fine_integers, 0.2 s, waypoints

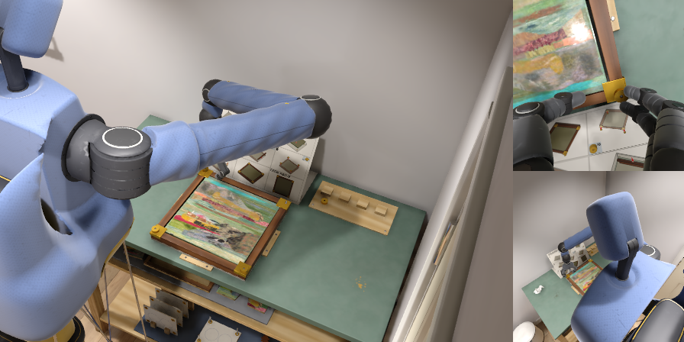R 695 -125 71, 4 0 -100, 36 93 1, 60, tips 0 -33 168, 15 51 173, -15 49 173. Base. Camera -649 -860 1571, 66 28 -70, 43 -90 5
69514,-12484,7118,5676,30541,70,6035,0,-3291,16844,1517,5130,17277,-1517,4858,17295,0,0,0

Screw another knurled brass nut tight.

68965,-11831,6523,5204,30808,-375,6683,0,-4554,17426,1517,4330,17777,-1517,4458,17795,0,0,0
